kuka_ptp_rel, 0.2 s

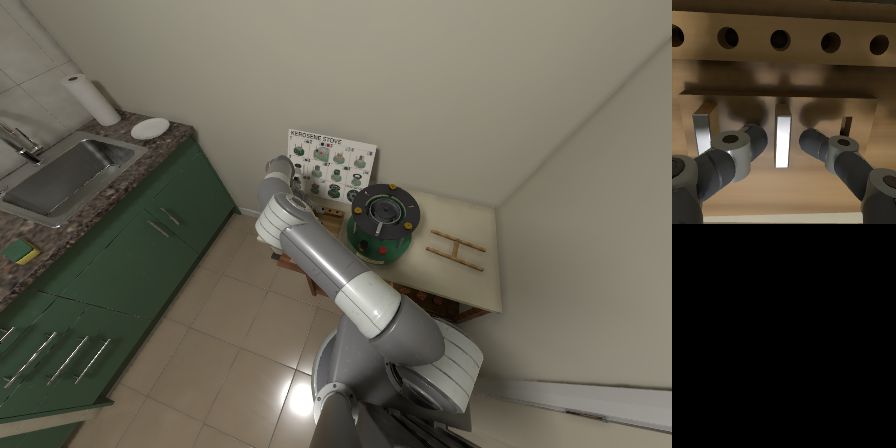R joints -66 76 -42 60 24 72 98, 550 490 853, 0 -7 -100, -3 -100 7, 25, tips 0 -25 176, 30 122 159, 0 23 178, -30 125 157. Torso joints 853. Base. Camera 8 173 1709, 53 12 -84, 23 -97 0

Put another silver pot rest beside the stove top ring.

PTP_REL {A1 0.03, A2 0.11, A3 0.05, A4 -0.05, A5 0.06, A6 -0.10, A7 0.04}
GRIP(15.9)
SET_thumb({thumb_x 0.0, thumb_y 3.9, thumb_z 0.0})
SET_middle({middle_x 0.0, middle_y -3.0, middle_z 0.0})
